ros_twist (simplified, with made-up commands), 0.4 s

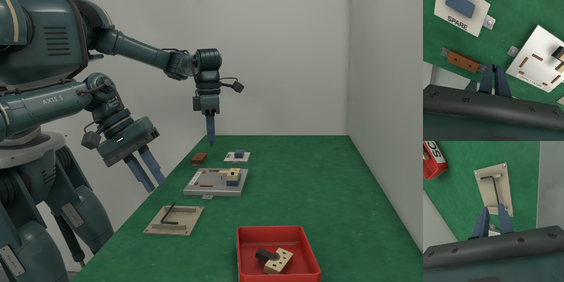R 392 -210 77, 50 0 -86, -86 0 -50, 18. L 439 140 89, 0 1 -100, 24 -97 -1, 7. Base. Camera 654 -930 336, -19 95 -23, 98 19 -4

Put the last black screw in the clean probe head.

right_twist: {linear: {x: 0.000, y: 0.000, z: 0.000}, angular: {x: 0.00, y: 0.00, z: 0.00}}
right_gripper: {position: 0.018}
left_twist: {linear: {x: 0.116, y: -0.192, z: 0.019}, angular: {x: 0.00, y: -0.02, z: -0.56}}
left_gripper: {position: 0.000}
cmd_vel: {linear: {x: 0.000, y: 0.000}, angular: {z: 0.000}}
